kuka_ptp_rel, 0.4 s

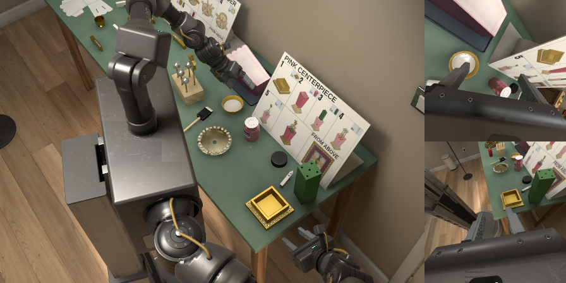R joints 86 53 -123 115 -22 27 -137, 374 -170 271, -26 78 -57, 95 31 0, 45. L joints 58 83 -109 104 -7 -8 -37, 411 513 146, 50 -20 -84, 57 -66 50, 105. Torso joints 925. Base. Camera 91 -679 1565, 9 56 -82, 97 -24 -6

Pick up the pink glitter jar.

R: PTP_REL {A1 -0.10, A2 -0.09, A3 -0.01, A4 -0.15, A5 0.04, A6 0.03, A7 -0.05}
L: PTP_REL {A1 -5.64, A2 -1.91, A3 -9.85, A4 3.78, A5 26.51, A6 -1.18, A7 -30.37}
